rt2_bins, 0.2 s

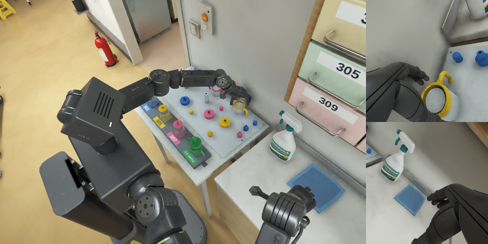R 376 -427 313, 0 0 -100, 100 0 0, 81, tips 13 -10 103, 18 89 104, 3 90 105, -11 90 102, -24 88 86. L 695 66 67, 0 0 -100, -76 65 0, 72, tips 12 3 105, 20 -81 105, 5 -81 105, -8 -34 56, -18 -33 50. Base. Camera 101 -452 1009, 26 54 -80, 79 -60 -15

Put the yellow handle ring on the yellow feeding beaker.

0 128 128 128 128 128 128 0 128 128 128 128 128 128 128 128 128 128 128 128 128 128 128 128 128 125 128 128 128 29 128 128 128 128 128 128 128 128 128 128 128 128 128 128 128 128 128 128
